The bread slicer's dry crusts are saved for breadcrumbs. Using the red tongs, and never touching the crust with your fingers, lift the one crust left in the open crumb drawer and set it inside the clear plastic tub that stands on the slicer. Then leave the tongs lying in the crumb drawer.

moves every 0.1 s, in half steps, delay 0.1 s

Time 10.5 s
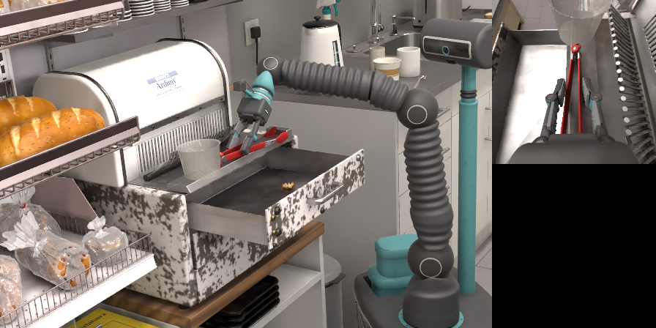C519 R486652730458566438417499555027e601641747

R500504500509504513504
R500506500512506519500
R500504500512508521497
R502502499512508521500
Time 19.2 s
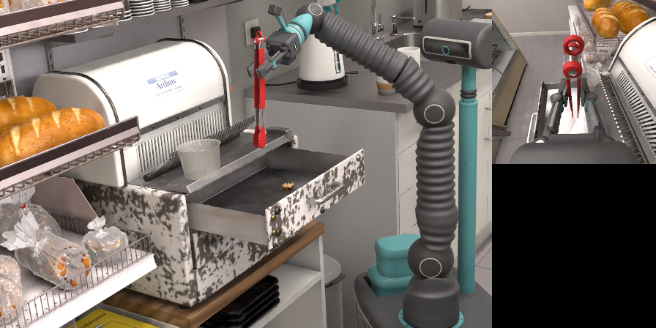C519 R499598719434535434428496570018e610641745

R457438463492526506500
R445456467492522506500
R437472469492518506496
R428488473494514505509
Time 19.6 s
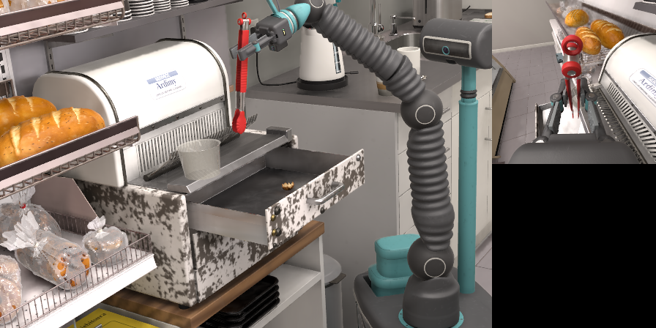C519 R488588712422529444441497581018e600641745

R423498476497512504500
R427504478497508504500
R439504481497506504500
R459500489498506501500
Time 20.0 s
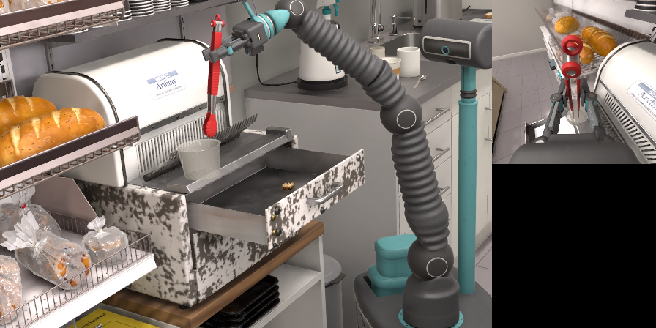C519 R473589707418526449447498585019e587643743

R474500493498504501500
R487500497
hold
hold
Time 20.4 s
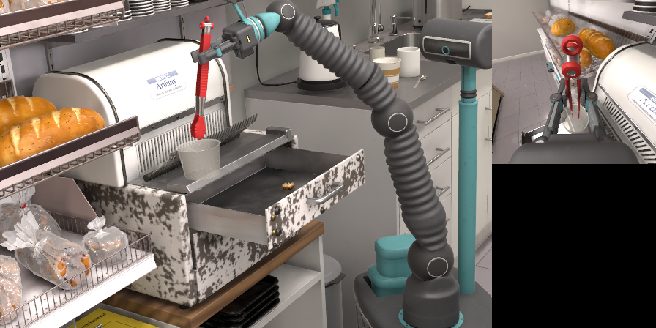C519 R469589706417526450448498585019e584644742

R500500500
R502500499
R510500502500498500500
R521498507502494499500
R538498514504490498500
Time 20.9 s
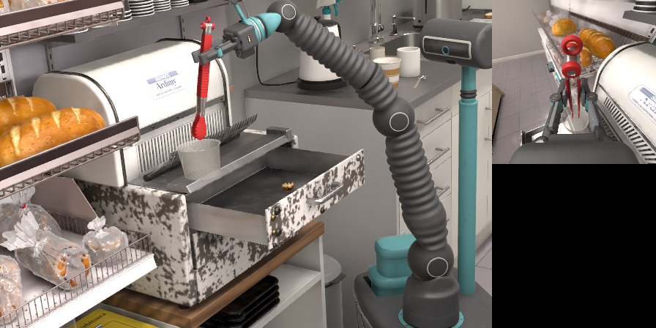C519 R471589707418526449447498584019e585643743

R555498517504486498500
R571496521503484496500
R576500522504480496500
R574510528506478495500
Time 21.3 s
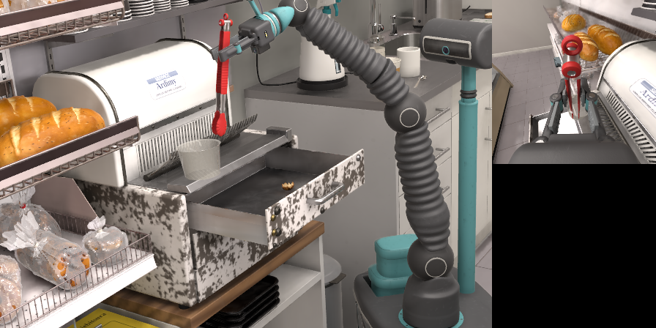C519 R485589711425529440437497578019e595642745

R567524531506478495500
R555540535506478495500
R546554539506476495500
R539566543505474493500
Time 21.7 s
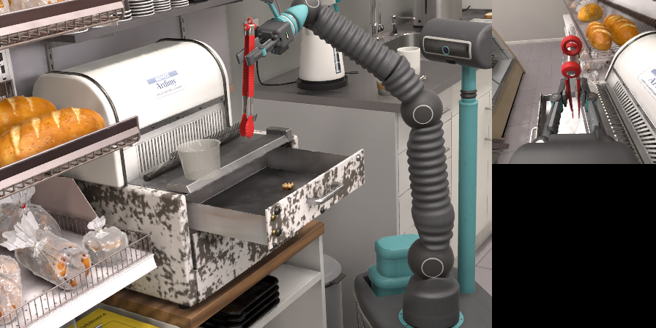C519 R498596718437534430425496566019e605641746

R538570544505474493500
R535572543506474495500
R535574543508474494500
R537574542508474494500
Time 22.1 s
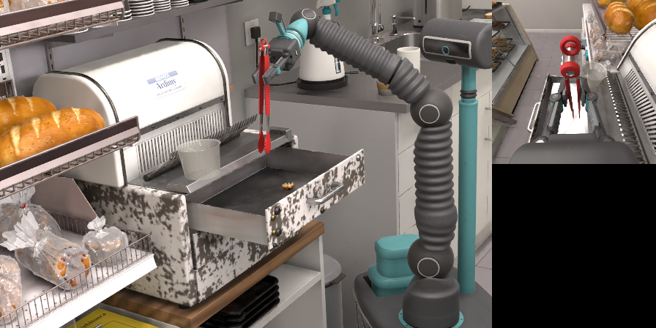C519 R506611727452539421414497551019e609641745

R537574542507476492500
R533568539505478493500
R528558533506480495510
R521542523504484496500
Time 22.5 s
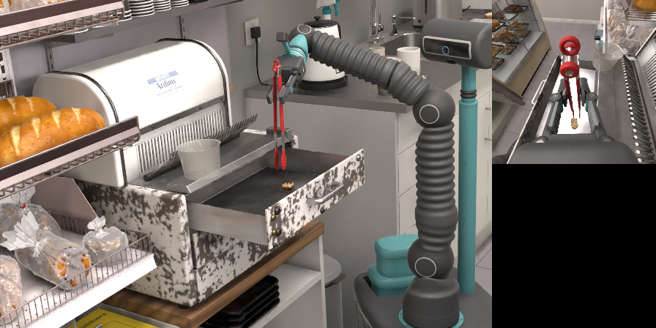C519 R513625735467543416407499536019e610641744

R512526514503490496500
R505512506
R501504502502498499500
hold
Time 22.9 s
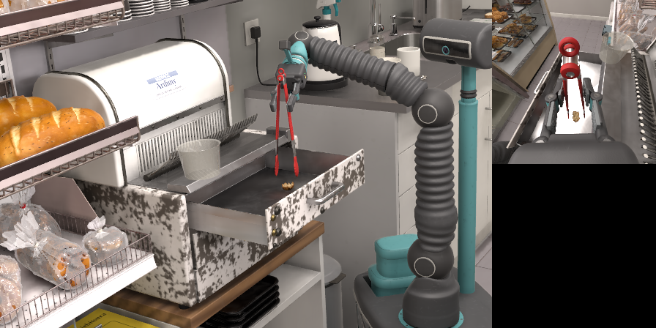C519 R515629737471545415405500532030e610641744

hold
hold
hold
R501508502
R501516502
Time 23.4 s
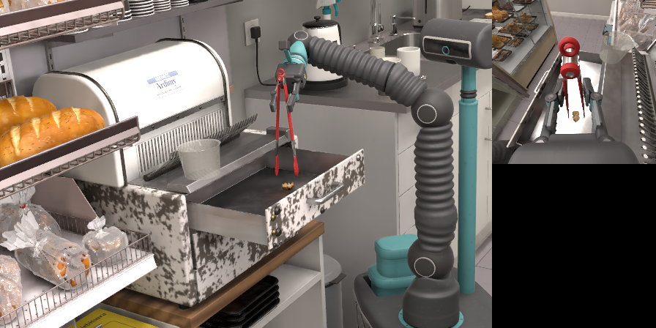C519 R515630737472545415405500532030e610641744

R501526502
R502530499
R502530499
R500524500
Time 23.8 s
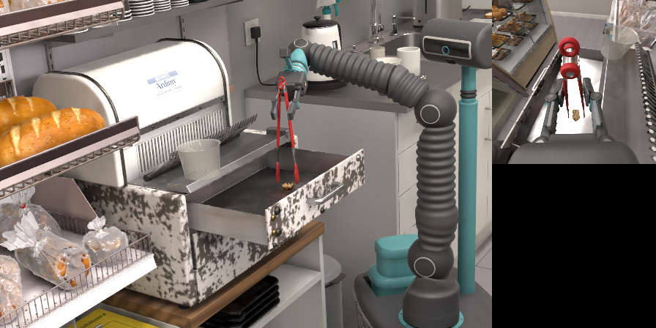C519 R515636737472545415405500532030e612641743

R501518502
R501512502
R500506500
R497504499502500499497
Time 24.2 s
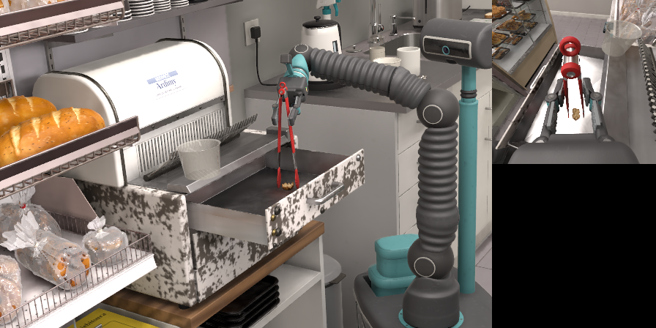C519 R515638738471545415405500532030e613641743

R499502498502500499509
R500502500500500500490
hold
hold
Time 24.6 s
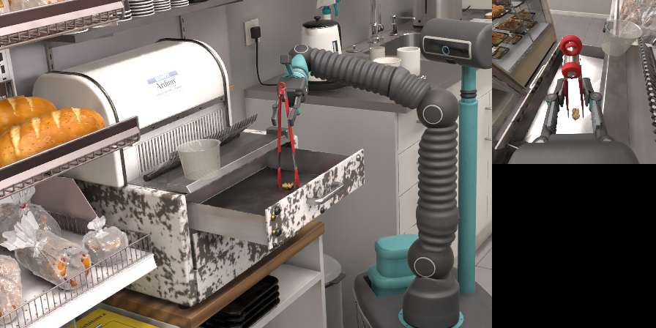C519 R515638738471545416405499532029e613641743

hold
hold
hold
R499502498499500498495
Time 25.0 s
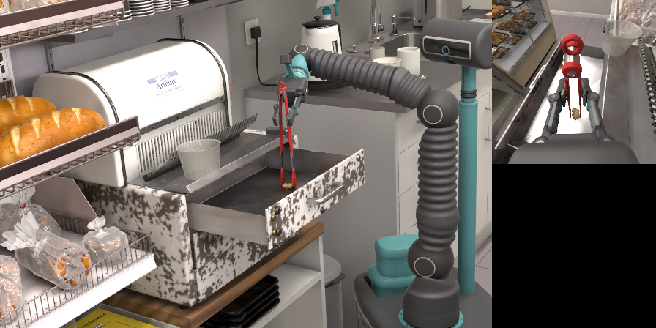C519 R515638738471545416405499532023e613641743

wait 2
R500502500
hold
R500502500502500499500
R500498500
R500494500
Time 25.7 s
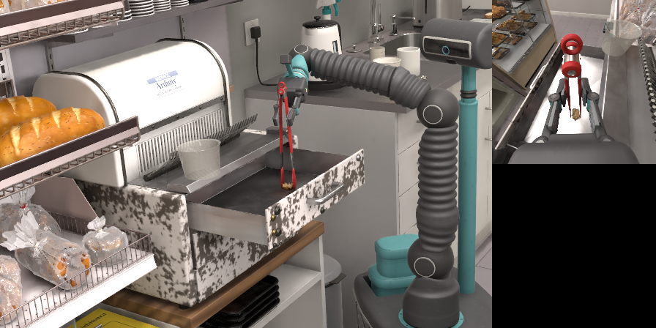C519 R515638737471545416405500532022e613641743

R500480500
R499470498
R500470500
R500476500
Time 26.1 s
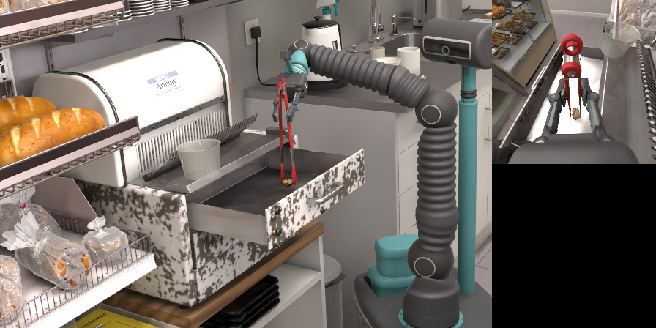C519 R515634737472546416405500532022e611641744

R500486500
hold
hold
R500494500
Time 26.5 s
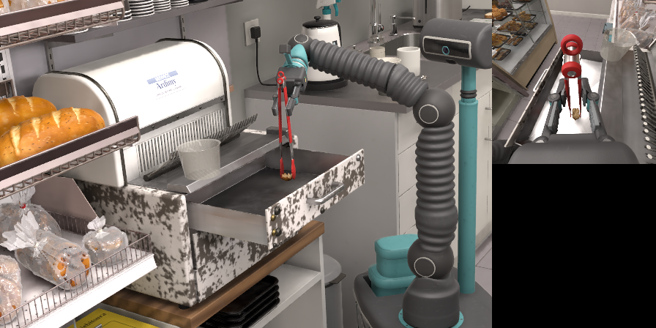C519 R515631737471546416405500532022e610641744

R500486500
R496474496498504501500
R490460489496508502500
R483444479495514503500
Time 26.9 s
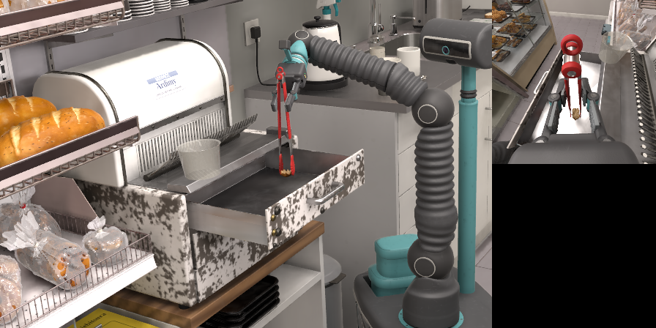C519 R514626736469545416406500535022e609641744

R475434472496522504500
R469428464494528505500
R466426459492532506500
R464426455490532507500
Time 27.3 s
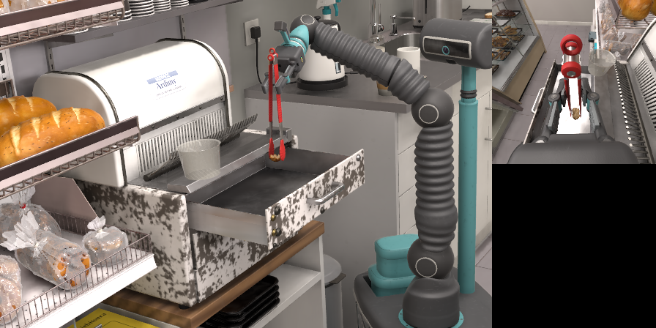C519 R508612729453541422414499551022e610641744

R464424455491534509500
R464426455491534509500
R465428453490532507500
R458436456492530506500
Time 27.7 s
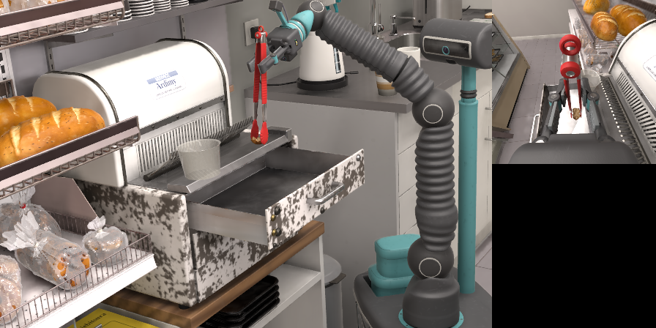C519 R500596719434533433428498570022e609641745

R453448459492528506500
R444464463494522505500
R435478468496518504500
R424492473496514504500
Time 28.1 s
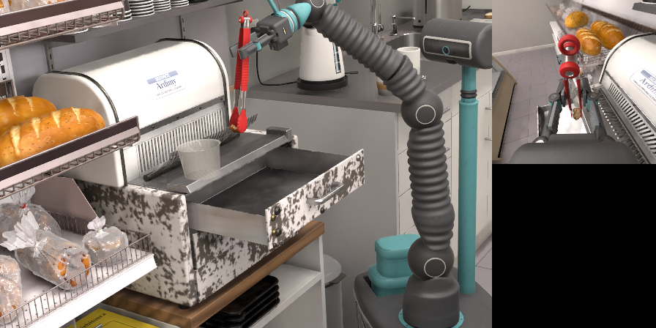C519 R488588712422529444441499581022e599641745

R425500475497510504500
R431504478496508502500
R442504482496506502500
R461502488498504501500
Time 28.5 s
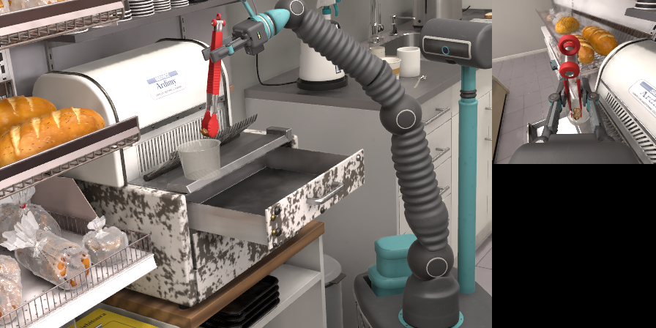C519 R473588707418526448447500585022e587643743

R474502493500504500500
R489498496
R497498499
hold
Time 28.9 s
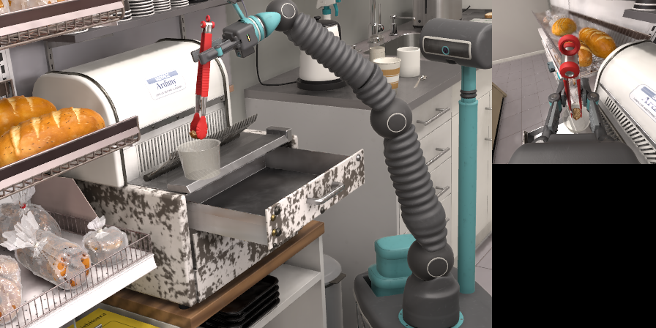C519 R470589706418526450448500585022e583644742

hold
R499508498
R496518497502500499500
R492534493504500496500
R488548490504500491500
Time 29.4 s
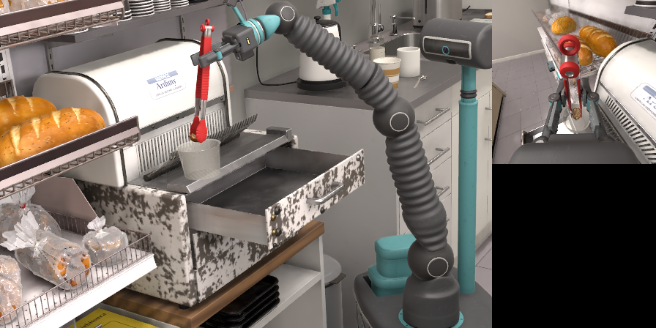C519 R469592705418528450448499585022e585643742

R484558486505500488500
R482558487507498487500
R480552487508498489500
R485540492507500492500
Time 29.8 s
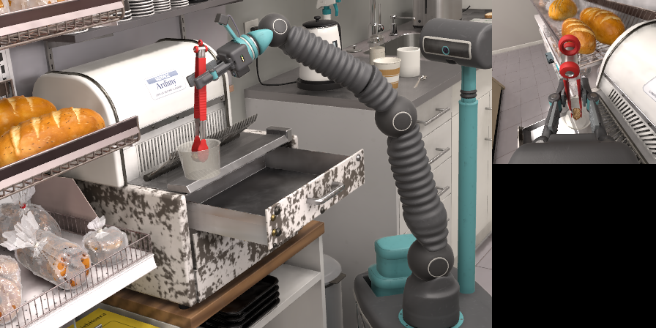C519 R465605703421537451447500585022e585643742

R492522493504500494500
R496512496503500496510
R497506499502500499505
hold
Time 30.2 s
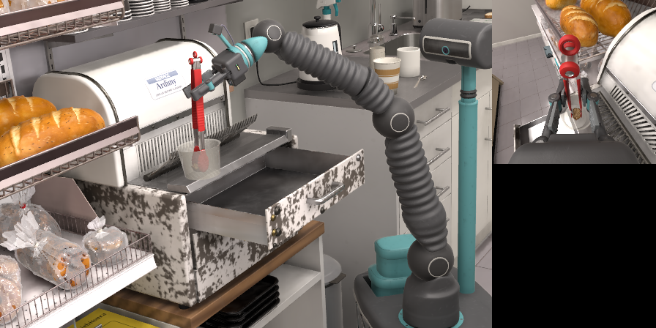C519 R464608702422540452448499585022e584644741

hold
hold
hold
hold
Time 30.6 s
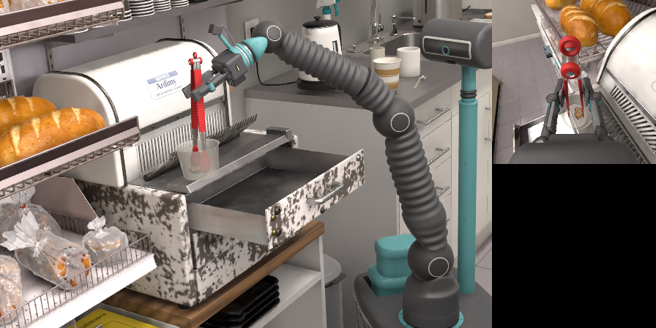C519 R464608702422540452448499585029e584644741

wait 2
R503492501498500501500
R506482504497500504500
R513464507496500506500
R519448511494500510500
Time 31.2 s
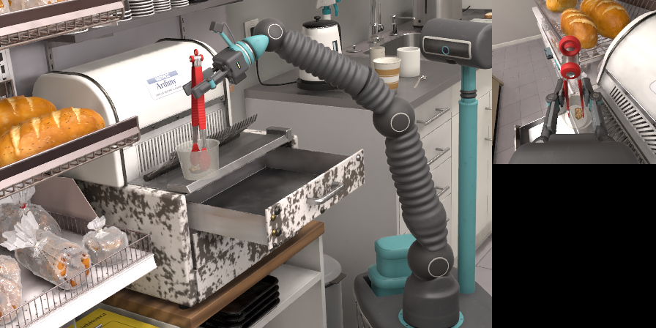C519 R465604702421538452448499585029e585644742

R522436513492500511500
R526428516492500511500
R534438519494500510500
R547452519495500507500
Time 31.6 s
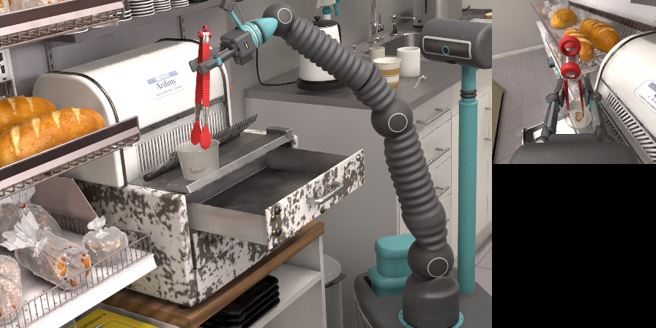C519 R470591706419529450448500585029e584644742

R567470522497498504500
R579488528501496502500
R587498531502496499500
R585508531502496499500
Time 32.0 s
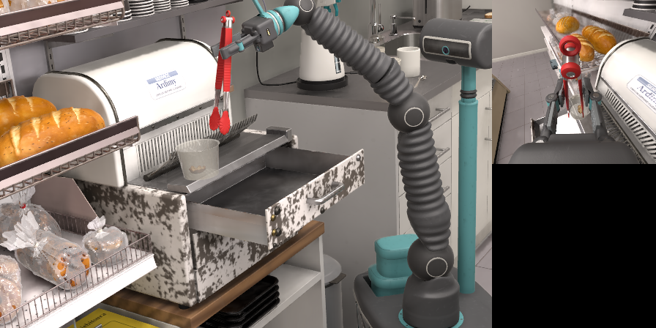C519 R486587711419528448446500584029e599641745

R578522531503492496500
R569536535504490496500
R554556540505486493500
R547570541507484492500
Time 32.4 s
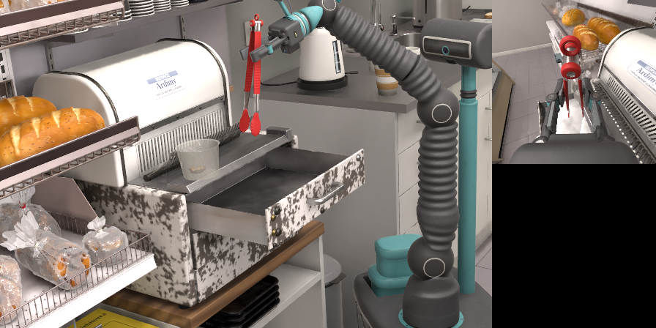C519 R501595718424531443440499580029e617641744

R541580542509482491500
R542580544509482491500
R540582545507482492500
R540582545507482492500
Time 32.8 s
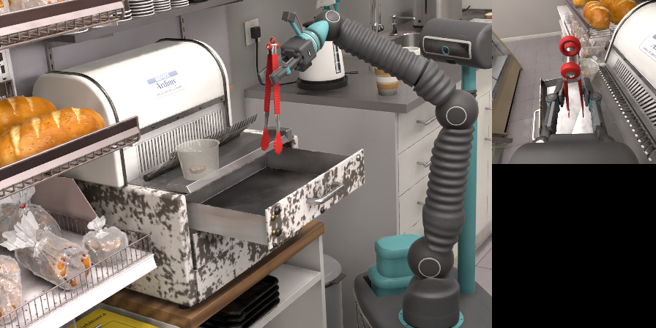C519 R510612728434538435430499571029e626643739

R539582543509482491500
R538580541509482491500
R534574537507484492500
R527564531505488493500
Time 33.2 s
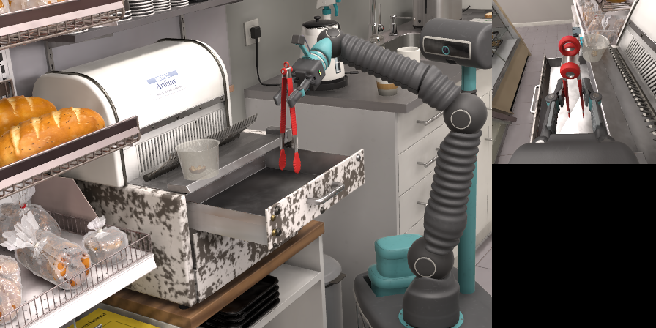C519 R519628736444544430422499562029e628643734

R514550515505492493500
R501536497
R484526477504498496500
R472522462507498496500
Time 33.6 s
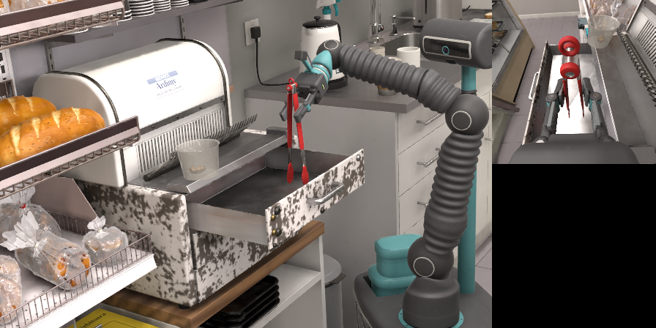C519 R519637736448548429419500559029e629644734

R463522449506500495500
R460524442506500495500
R454532438508500494500
R453538436508500494500
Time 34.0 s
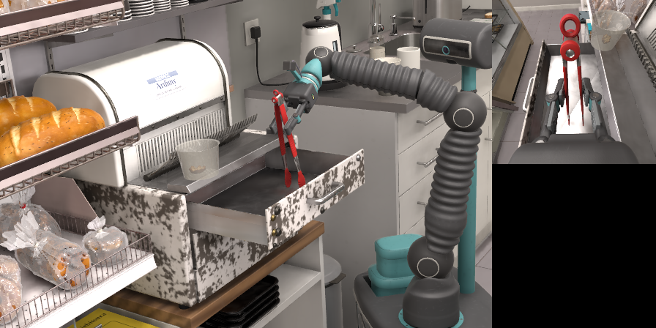C519 R511642724450553431419500558029e627643740

R463536449506500495500
R481522476
R496508496
R501504502
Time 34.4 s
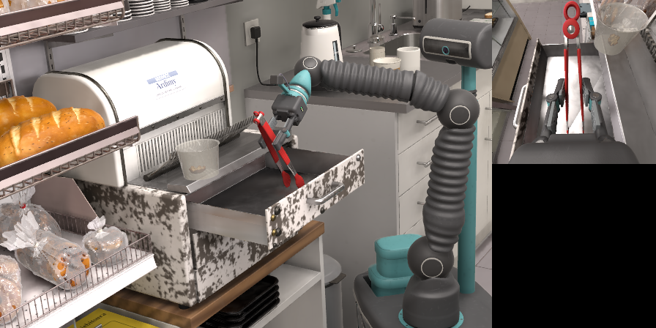C519 R506646717452556433419500558028e625642743

hold
R500500500500500500500
hold
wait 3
R486516485502500499500
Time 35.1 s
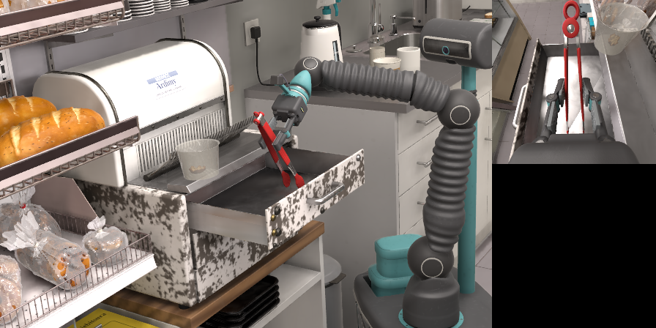C519 R506646717452556433419500558028e625642743

R473534469504502496500
R465554457506502495500
R467562456506500495500
R470568457506500495500
